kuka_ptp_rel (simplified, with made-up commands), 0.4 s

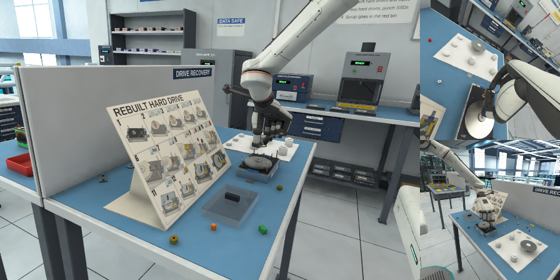R joints 15 27 107 -67 64 103, 560 -277 77, 1 -3 -100, -20 -98 3, 13, tips 24 42 155, 25 88 157, 9 64 89, -14 61 79, -31 59 72. Torso joints 590. Base. Camera 340 571 369, 44 -85 -31, -88 -47 4

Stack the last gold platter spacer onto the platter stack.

PTP_REL {A1 -5.67, A2 0.13, A3 3.09, A4 -0.39, A5 1.73, A6 5.99}
GRIP(0.0)
